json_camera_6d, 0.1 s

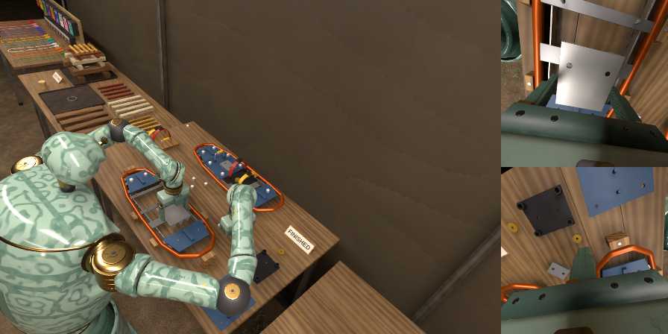R -53 252 1084, -13 77 62, -82 26 -50, 0. L -298 176 1217, -13 77 62, 74 -35 58, 89. Base. Camera 1829, 12 -77 -62
{"right": {"position": [-0.053, 0.252, 1.084], "rotation": [0.552, 0.576, -0.604, -0.824, 0.264, -0.501], "gripper": 0.000}, "left": {"position": [-0.298, 0.176, 1.217], "rotation": [-0.664, -0.532, 0.526, 0.738, -0.348, 0.579], "gripper": 0.089}, "base": [0.000, 0.000, 0.000]}

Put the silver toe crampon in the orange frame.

{"right": {"position": [-0.053, 0.252, 1.084], "rotation": [0.552, 0.576, -0.603, -0.824, 0.266, -0.500], "gripper": 0.000}, "left": {"position": [-0.300, 0.186, 1.224], "rotation": [-0.662, -0.539, 0.521, 0.737, -0.344, 0.581], "gripper": 0.079}, "base": [0.000, 0.000, 0.000]}
